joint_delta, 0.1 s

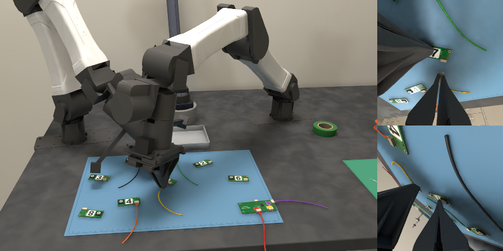R joints 40 -17 163 -16 77 -74, 301 -103 13, 43 64 -63, -69 -22 -69, 0. L joints 55 52 50 63 93 12, 347 -109 23, 18 -17 -97, 68 73 0, 5. Camera 962 -201 461, -87 21 -44, 23 97 0

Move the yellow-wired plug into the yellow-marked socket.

R500500500499500500500 L500500493507500500495
